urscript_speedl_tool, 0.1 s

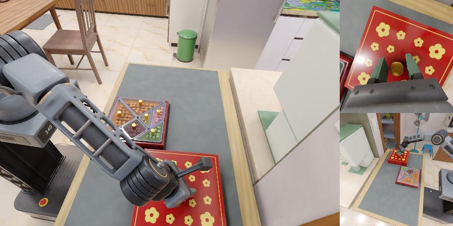R 63 503 184, 50 83 26, 47 -1 -88, 45. Camera 599, 4 75 66, 100 -5 0

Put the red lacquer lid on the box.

speedl(in_tool([0.001, -0.002, -0.004, 0.00, 0.00, 0.00]), a=5)
rq_move(242)
